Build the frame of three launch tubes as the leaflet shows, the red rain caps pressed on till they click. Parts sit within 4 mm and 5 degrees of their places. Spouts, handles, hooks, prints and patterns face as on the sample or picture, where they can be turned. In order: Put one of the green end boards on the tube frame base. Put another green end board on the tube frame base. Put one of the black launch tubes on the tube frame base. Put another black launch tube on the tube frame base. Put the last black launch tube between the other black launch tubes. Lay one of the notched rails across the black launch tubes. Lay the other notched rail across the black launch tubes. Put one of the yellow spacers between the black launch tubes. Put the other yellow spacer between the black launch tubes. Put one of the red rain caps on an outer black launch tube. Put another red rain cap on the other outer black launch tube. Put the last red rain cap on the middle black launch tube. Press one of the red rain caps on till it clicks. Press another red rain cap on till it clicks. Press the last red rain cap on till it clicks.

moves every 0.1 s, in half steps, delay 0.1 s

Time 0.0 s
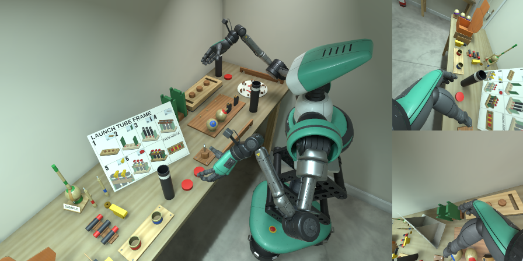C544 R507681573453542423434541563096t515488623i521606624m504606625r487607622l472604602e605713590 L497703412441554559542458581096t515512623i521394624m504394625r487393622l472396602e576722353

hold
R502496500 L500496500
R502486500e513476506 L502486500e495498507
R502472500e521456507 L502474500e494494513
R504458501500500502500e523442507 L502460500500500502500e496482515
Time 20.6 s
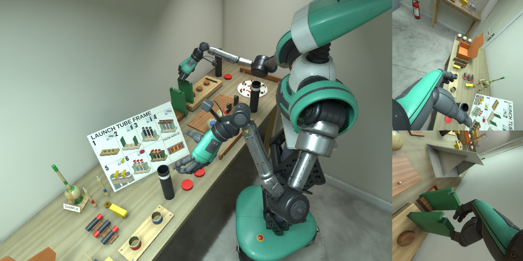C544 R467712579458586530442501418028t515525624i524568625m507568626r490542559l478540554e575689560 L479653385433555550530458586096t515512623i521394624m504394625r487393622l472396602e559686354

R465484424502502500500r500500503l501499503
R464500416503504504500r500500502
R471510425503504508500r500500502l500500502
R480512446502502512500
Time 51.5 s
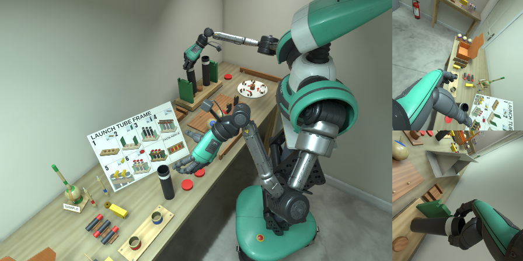C544 R477701592465590527440500420044t514515624i524573625m506574625r490542556l478542551e585669577 L479653385433555550530458586096t515512623i521394624m504394625r487393622l472396602e559686354

R499502494497500508500
R501504494497500506500
R499508496499500504500
R500512498
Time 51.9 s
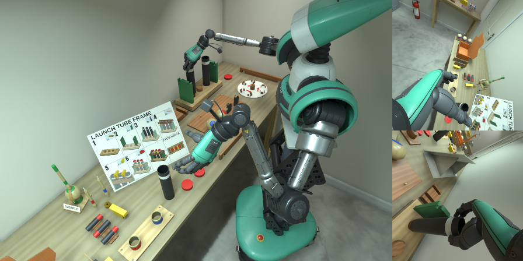C544 R477702590461588525440496420044t514515624i524573625m506574626r490542556l478542551e587670577 L479653385433555550530458586096t515512623i521394624m504394625r487393622l472396602e559686354

R500516500
R500518500
R500516500
R502510498
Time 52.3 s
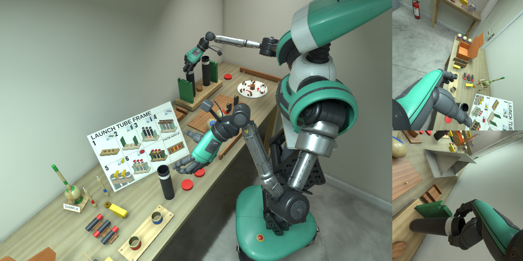C544 R477705590460588526440496420044t514515624i524573625m506574625r490542556l478542551e587671577 L479653385433555550530458586096t515512623i521394624m504394625r487393622l472396602e559686354

R502504500
Rm501492497r500501500
R500498500
hold
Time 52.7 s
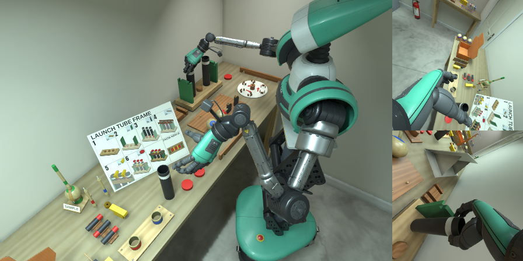C544 R477706590460588526440496420044t514515624i524573625m507574625r490543556l478542551e588672577 L479653385433555550530458586096t515512623i521394624m504394625r487393622l472396602e559686354

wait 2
R500502500
R500506500t501513499m499492498
R500510500
R500510498
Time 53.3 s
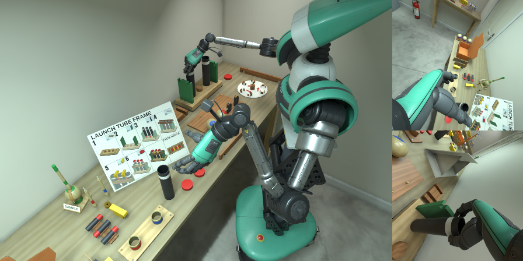C544 R477707590460588526440496420044t514515624i524573625m507574625r490543556l478542551e587672577 L479653385433555550530458586096t515512623i521394624m504394625r487393622l472396602e559686354

R500510498
R500508500t501510499i499497500m500494499
R500506500t500503500i500499500m500498500
Rt500499500i500501500m500501500
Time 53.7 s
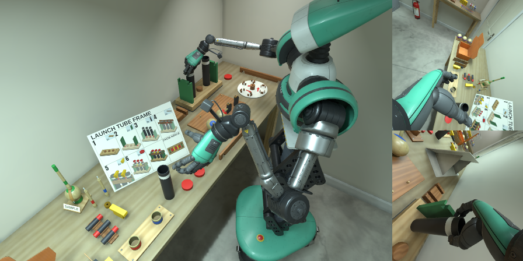C544 R477709590460588526440496420044t515514625i524573625m506574625r490543556l478542551e587673576 L479653385433555550530458586096t515512623i521394624m504394625r487393622l472396602e559686354

R500506500t500499500i500501500m500501500
R500504500t500499500i500502500m500502500
R500492500t500498500i500503500m500503500
R500476500t500495500i500507500m500507500r500499501l500499501
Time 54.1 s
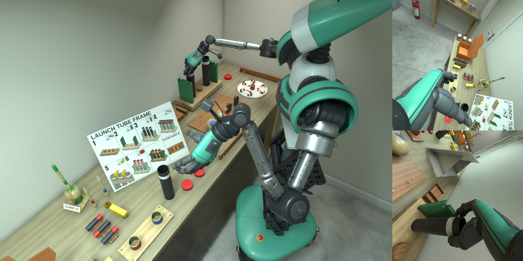C544 R477710590460588526440496420048t514512625i524574625m506575625r490543556l478542551e588673576 L479653385433554550530458586096t515512623i521394624m504394625r487393622l472396602e559686354

R499462494i500508500m500507500r500500503l501497503
R498454484t501500500i500504500m500503500r500499504l501498505
R497454464500496500500t501497500i500506500m500506500r500499503l500499503
R494460442500492500500r500497504l500501504
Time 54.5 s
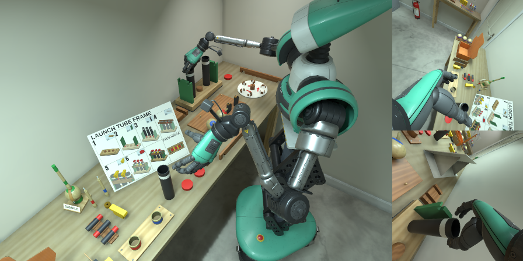C544 R476703589460588526440496420059t514508625i524582625m506582625r490542559l478540554e588671577 L479653385433555550530458586096t515512623i521394624m504394625r487393622l472396602e559686354

R490472417500490500500t500498500m500504500r500498504l500500503
R488480399500488498500l500500503
R488488389498488498500r500500502
R488492387498488500500r500500502l501500501
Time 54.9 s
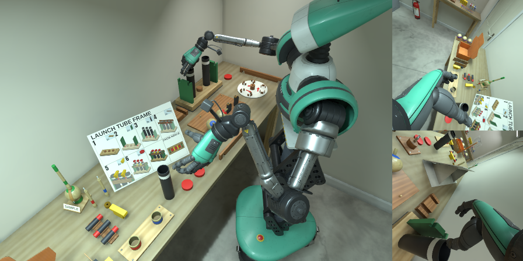C544 R475697573459588523445496417065t515506625i524586625m506587625r490540564l478540558e586670577 L479653385433555550530458586096t515512623i521394624m504394625r487393622l472396602e559686354

R490496386500486500500
R488496387500486500500
R488496387498486500500l500499501e464526473
R488498385498488500500e461528467
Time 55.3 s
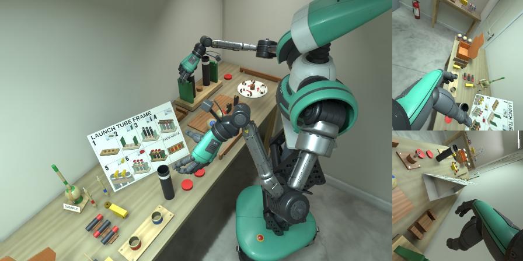C544 R472696549458588519453497412065t515506625i524586625m506587625r490540565l479540559e581673574 L479653385433555550530458586096t515512623i521394624m504394625r487393622l472396602e559686354

R488498385500488502500
R488500387500488502500
R488500387500488502500
R488502387500488502500
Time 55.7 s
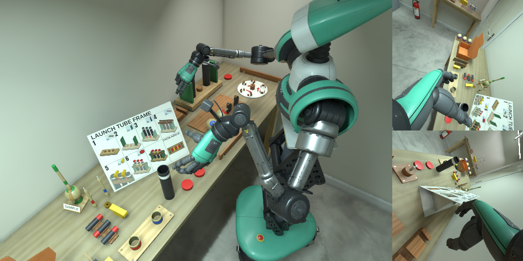C544 R469695526455588516461496408065t515506625i524586625m506587625r490540566l478539560e572678567 L479653385433555550530458586096t515512623i521394624m504394625r487393622l472396602e559686354

R488504387500488502500
R488506387500490502500
R488506387500490502500
R488506387500490502500
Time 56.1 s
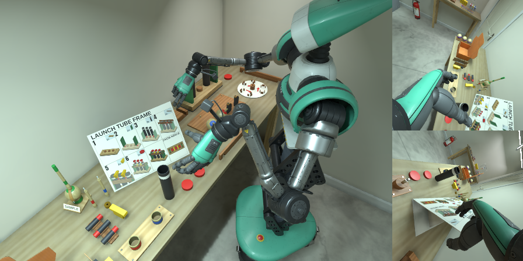C544 R466696502453588512468496405065t515506625i524586625m506587625r490540566l478539560e562682558 L479653385433555550530458586096t515512623i521394624m504394625r487393622l472396602e559686354

R486506387501490504500
R486506387501492504500
R486510387503492504500
R486512387503492504500
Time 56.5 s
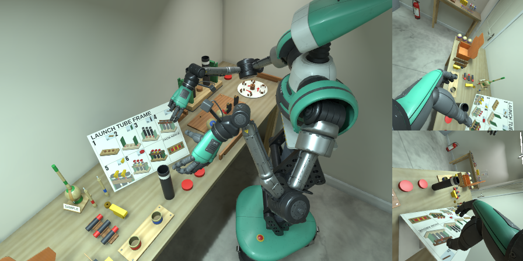C544 R463698478451587510474497403065t515506625i524586625m506587625r490540566l478539560e553684545 L479653385433555550530458586096t515512623i521394624m504394625r487393622l472396602e559686354

R484510387503492506500
R484510387501492504500e460482433
R482512387501492504500e459470435
R480514390503492506500e466472428
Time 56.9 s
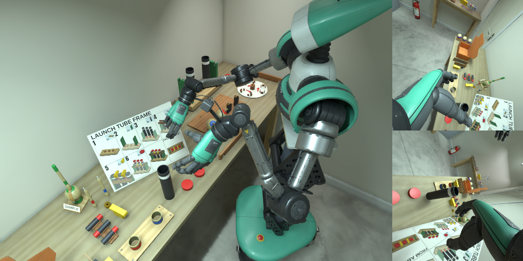C544 R459700455449586509480498402065t515506625i524586625m506587625r490540566l478539560e544682529 L479653385433555550530458586096t515512623i521394624m504394625r487393622l472396602e559686354

R482514389503492506500
R482516389503492504500e476468415
R483518395501494504500e475452423
R483520405501496504500e476442429
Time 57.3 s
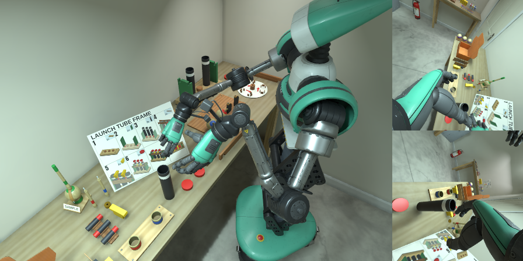C544 R455703431446584508486500401065t515506625i524586625m506587625r490540566l478539560e538676513 L479653385433555550530458586096t515512623i521394624m504394625r487393622l472396602e559686354

R486518427e485450439
R489518451e493466452
R493510477
R497502494
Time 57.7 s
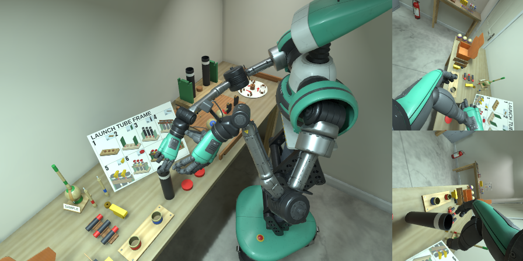C544 R452707415445583508487501401065t515506625i524586625m506587625r490540566l478539560e534666499 L479653385433555550530458586096t515512623i521394624m504394625r487393622l472396602e559686354

hold
hold
hold
hold
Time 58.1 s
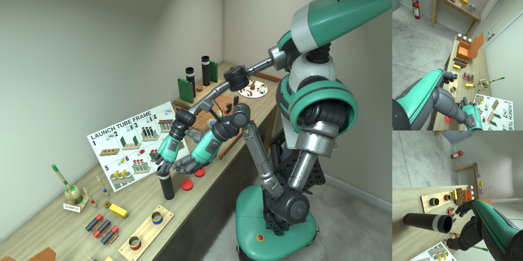C544 R452708414445583507487500401065t515506625i524586625m506587625r490540566l478539560e534665498 L479653385433555550530458586096t515512623i521394624m504394625r487393622l472396602e559686354

R500508500500500502500
R500516502e499500504
R500528502e499496504
R500532502498500500500e499496504
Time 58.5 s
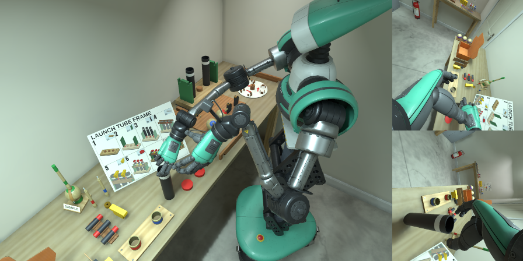C544 R452710414444583507488500401065t515506625i524586625m506587625r490540566l478539560e534666499 L479653385433554550530458586096t515512623i521394624m504394625r487393622l472396602e559686354

R500536500e500496500
R500534500t500502500i500498500m500497500e502496498
R500528500t500504500i500495500m500495500e501500496
R500520500t500504500m500495500e503504495
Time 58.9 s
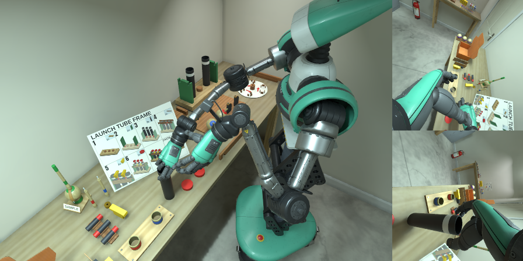C544 R452717415444583507487500401063t515507625i524585625m506585625r490540566l478539560e534665498 L479653385433555550530458586096t515512623i521394624m504394625r487393622l472396602e559686354

R500512502t500504500i500495500m500495500
Rt500504500i500495500m500495500
Rt500504500i500495500m500495500
Rt500504500i500495500m500495500
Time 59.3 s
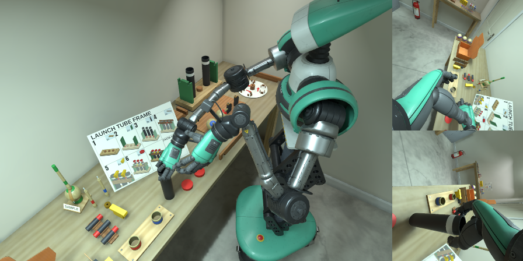C544 R452719415444583507488500401051t515512625i524579626m506579625r490540566l478539560e534665498 L479653385433555550530458586096t515512623i521394624m504394625r487393622l472396602e559686354

Rt500504500i500495500m500495500
R500498500t500504500i500498500m500495500
R500492502t500501500m500499500
R503482506t500505499i500497499m500498499
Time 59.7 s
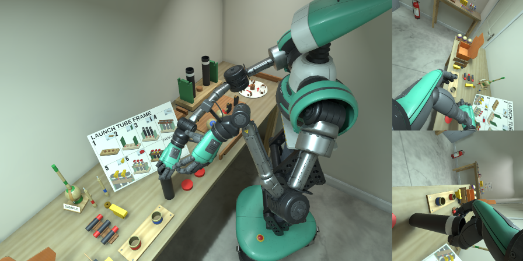C544 R452719415444583507488500401046t515514625i524575626m506574626r490540566l478539560e534665498 L479653385433554550530458586096t515512623i521394624m504394625r487393622l472396602e559686354

R507470519t500510498i499495499m500497498r500501498l501501498
R514460538t500513498i499494499m500495498r500500497e487484564
R521454564r500500497l501500497e487480593
R528454583i500493499m500494499r500500497l500500498
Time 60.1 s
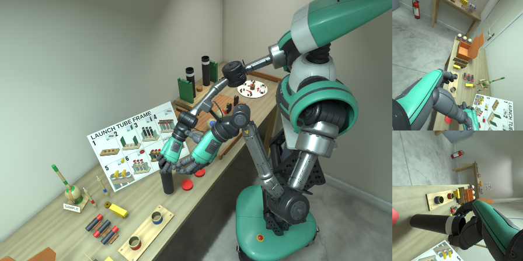C544 R454713420444582507488500401044t515516624i524575625m507574625r490540563l479540558e532664505 L479653384433554550530458586096t515512623i521394624m504394625r487393622l472396602e559686354

R532458597r500500497l500500498
R535462602500500498500t501512499r500500497l500500498
R537464604e524486612
R537466606499500496500r500501497l501501498e529482605
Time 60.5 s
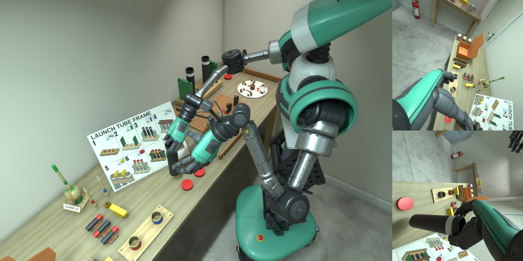C544 R460704439444582506488499401044t515515624i524575625m507574625r490540560l479540555e533662528 L479653385433554550530458586096t515512623i521394624m504394625r487393622l472396602e559686354

R535468606e539484602
R535470606499500496500l500501498e546484597
R535470606499500496500e551480592
R535470608r499501499l500501498e556478585
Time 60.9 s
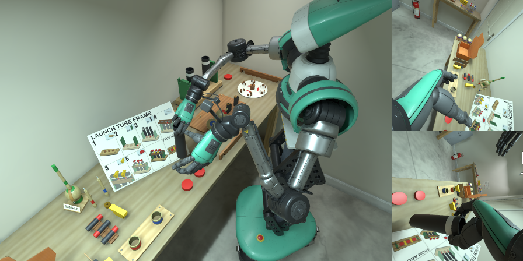C544 R468698461445583506488499401044t515515624i524575625m507574625r491541558l479541553e541658549 L479653385433554550530458586096t515512623i521394624m504394625r487393622l472396602e559686354

R535472608499500496500e566480584
R535472608e571478577
R535474608r500501499l500500499e574478568
R535474608500500498500e580476564
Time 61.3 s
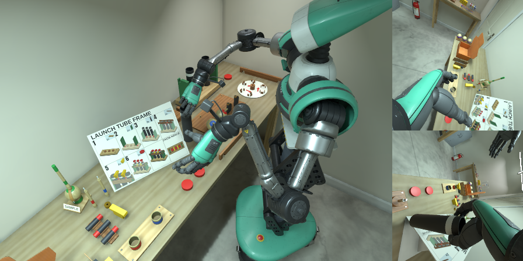C544 R476693483446584505488498401044t515515624i524575625m507574625r490541557l479542551e555654567 L479653385433554550530458586096t515512623i521394624m504394625r487393622l472396602e559686354

R535476608
R535478608
R535480608500500498500
R535482608
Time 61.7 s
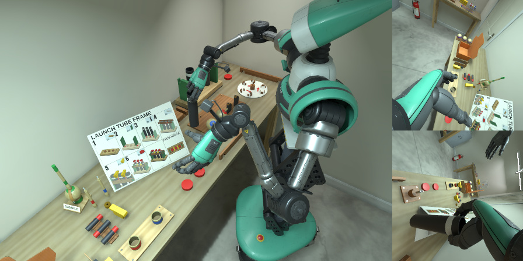C544 R483688505446584505488498401044t515515624i524575625m507574625r490542556l478542551e572650578 L479653385433554550530458586096t515512623i521394624m504394625r487393622l472396602e559686354

R536484610
R536484610
R534486612
R532490613
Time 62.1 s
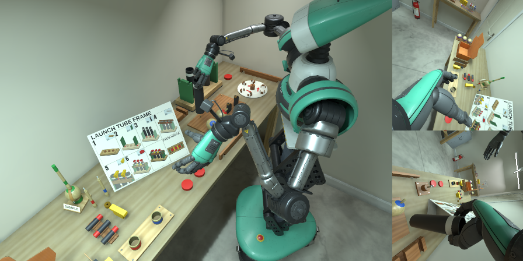C544 R491685527447584505488498401044t515515624i524575625m507574625r490542556l478542551e590645584 L479653385433554550530458586096t515512623i521394624m504394625r487393622l472396602e559686354

R530494613500502500500
R528498611
R524502612
R520506612500500502500
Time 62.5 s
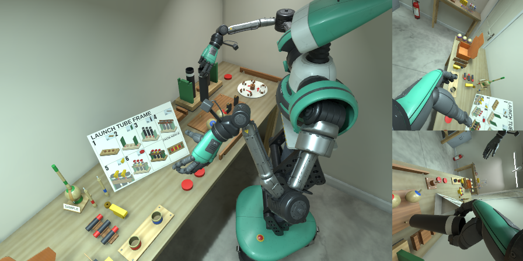C544 R497684550446584505487498401044t515515624i524575625m507574625r490542556l478542551e604640585 L479653385433554550530458586096t515512623i521394624m504394625r487393622l472396602e559686354

R514512613
R508516612502500502500
R499522609
R489528609t502512498i499493499r500501500
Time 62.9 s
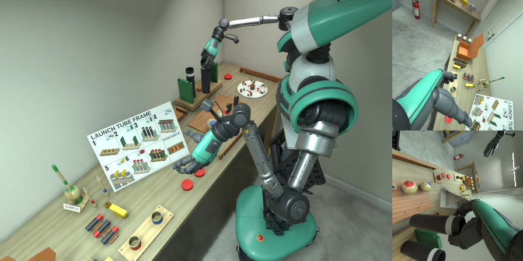C544 R500687573445584505488498401044t515515624i524575625m507574625r490542556l478542551e608638585 L479653385433554550530458586096t515512623i521394624m504394625r487393622l472396602e559686354

R479534606502500502500
R470538599
R462540592
R459538583502502502500e420530489
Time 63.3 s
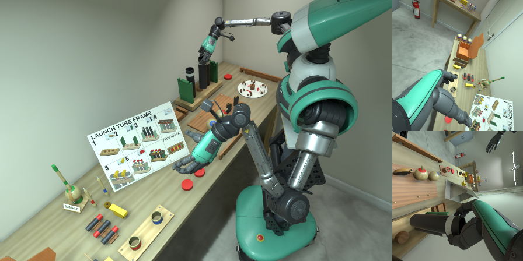C544 R496694595445583505488498401044t516515624i524575625m507574625r490543556l478542551e599643585 L479653385433554550530458586096t515512623i521394624m504394625r487393622l472396602e559686354

R465532564e427520486
R474520542
R485510520
hold
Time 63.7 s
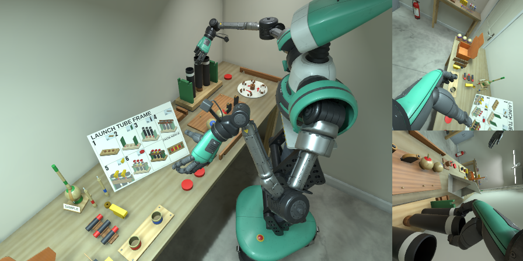C544 R489700607444583506487498401044t516515624i524575625m507574625r490543556l478542551e584648583 L479653385433555550530458586096t515512623i521394624m504394625r487393622l472396602e559686354

hold
hold
hold
R500500500
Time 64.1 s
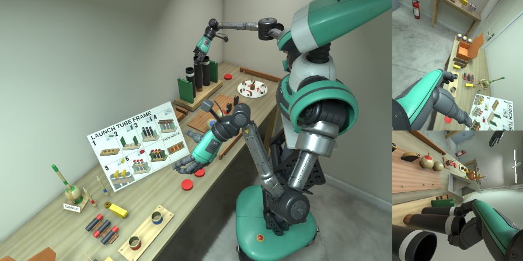C544 R489700607444583507487499401044t516515624i524575625m507574625r490543556l478542551e583648582 L479653385433554550530458586096t515512623i521394624m504394625r487393622l472396602e559686354

Rt499512499
hold
hold
hold
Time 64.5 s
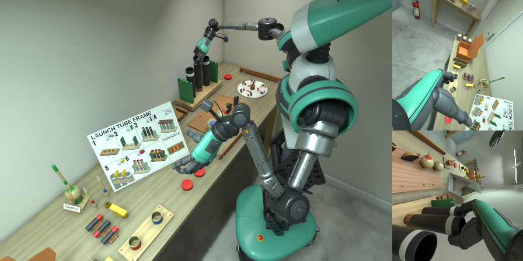C544 R489700607444583507487499401044t515515624i524574625m507574625r490543556l478542551e583648582 L479653385433555550530458586096t515512623i521394624m504394625r487393622l472396602e559686354

R500500498502500498500
R499502496503500495500
R499506494505500495500
R499508496
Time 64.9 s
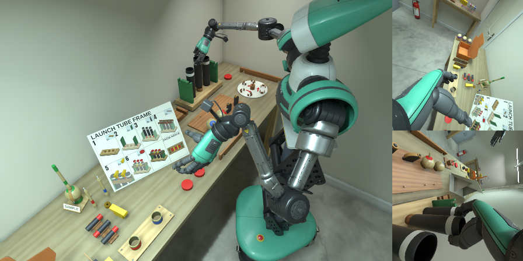C544 R489701607446584508487502401044t515515624i524574625m507574625r490543556l478542551e583648582 L479653385433555550530458586096t515512623i521394624m504394625r487393622l472396602e559686354

R500512498502500498500
R500516498
R500518498
R500516500
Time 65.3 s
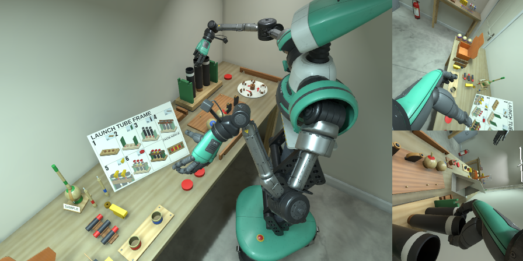C544 R489704606447584509487502401044t515515624i524574625m507574625r490543556l478542551e582649582 L479653385433555550530458586096t515512623i521394624m504394625r487393622l472396602e559686354

R502514500
R502512500t502512498i499494499
hold
hold
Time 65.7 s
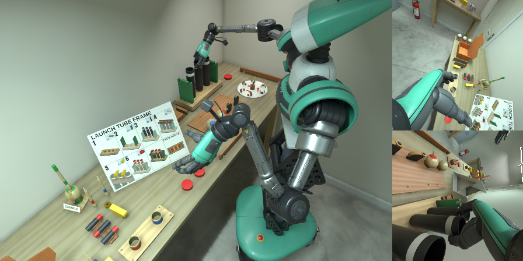C544 R489707606447584509487502401044t516515624i524574625m507574625r490543556l478542551e582650582 L479653385433555550530458586096t515512623i521394624m504394625r487393622l472396602e559686354

hold
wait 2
R500502500
R500506500
R500510500t499512499
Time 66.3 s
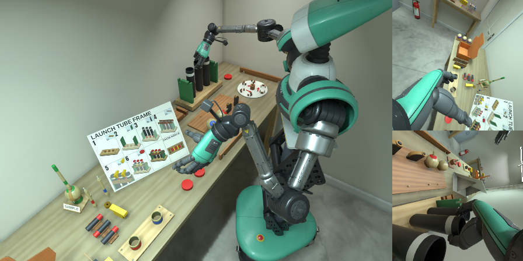C544 R489707606447584509487502401044t516515624i524575625m507574625r490543556l478542551e581650582 L479653385433555550530458586096t515512623i521394624m504394625r487393622l472396602e559686354

R500510500
R500508500
R500508500t500509499i499495499m500496499
R500506500t500503500i500498500m500499500
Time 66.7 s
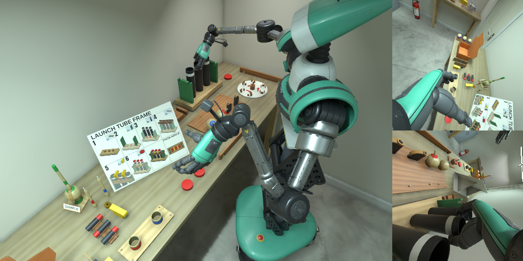C544 R489709606447584509487502401044t515515625i524574625m507574625r490543556l478542551e581651582 L479653385433555550530458586096t515512623i521394624m504394625r487393622l472396602e559686354

Rt501500500i500501500m500501500
Rt501499500i500502500
Rt501498500i500502500m500502500
R500492500t500498500i500503500m500503500
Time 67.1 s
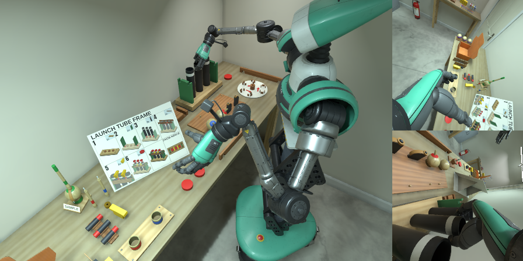C544 R489710606447584509487502401047t515513625i524576625m507575625r490543556l478542551e581651581 L479653385433554550530458586096t515512623i521394624m504394625r487393622l472396602e559686354

R500480500t500495500i500506500m500507500r500499501l500499501
R502462500502498500500t500496500i500507500m500508500r500498504l501497503
R506450499502496500500t500498500r500499503l500499504
R518442499502490498500i500502500r500499507l500499503
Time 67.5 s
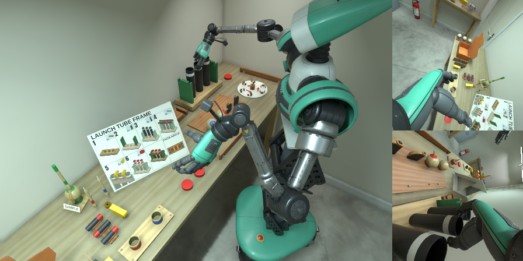C544 R489706606447584509487503401057t515509625i524582625m507581625r490542558l478540552e582650582 L479653385433555550530458586096t515512623i521394624m504394625r487393622l472396602e559686354

R534442499502482498500r500499505l500500505
R559452502504474497500t500501500r500499505
R579468503508468497500l501500504
R594488505509464495500
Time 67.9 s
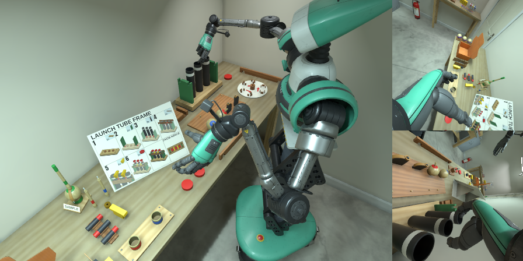C544 R496695606447585505499505400060t515509625i524584625m507584625r490540564l478539557e586646584 L479653385433555550530458586096t515512623i521394624m504394625r487393622l472396602e559686354

R600506508509464493500r500500501
R601524512509464489500
R599534514508464487500
R590540511508466487500
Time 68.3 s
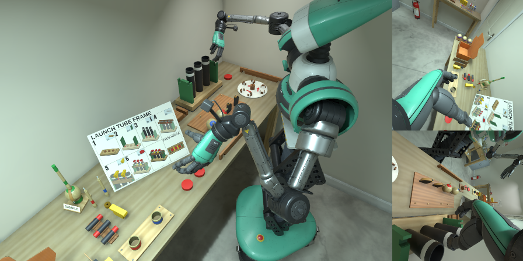C544 R516695608451587498524512404059t515510625i524584625m507584625r490540566l479539559e597643585 L479653385433554550530458586096t515512623i521394624m504394625r487393622l472396602e559686354

R580540509508472487500
R563534505507478489500
R545524502505484491500
R524512501503490495500
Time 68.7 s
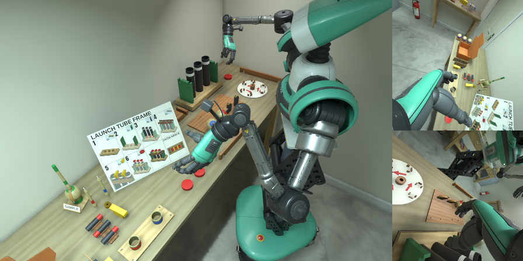C544 R532703609459591494544514411059t515510625i524584625m507584625r490540566l479539559e603641585 L479653385433555550530458586096t515512623i521394624m504394625r487393622l472396602e559686354

R508504499
hold
hold
hold
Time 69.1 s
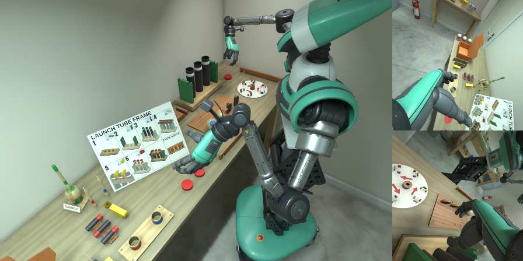C544 R535705609461592494548515414059t515510625i524584625m507584625r490540566l479539559e605641585 L479653385433554550530458586096t515512623i521394624m504394625r487393622l472396602e559686354

hold
Rt500498500i500503501m499501500r500500501
Rt500491501i499511501m499507501r500498512l500499504
Rt500483500i498516500m498515501r498509538l500500525
Rt500482498i497514499m498519500r496545553l497523546
Rt500487498i498511498m498515499r496561541l492559539
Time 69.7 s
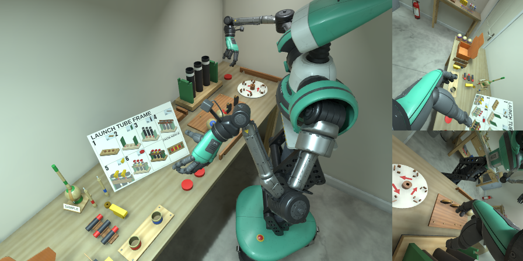C544 R535705609461592494548515414078t515500626i523595626m506592626r490538583l479537568e604641585 L479653385433554550530458586096t515512623i521394624m504394625r487393622l472396602e559686354

Rm499508499r499550515l491563515
Rr501527500l496540495
Rt500499500r501513498
Rl501505497
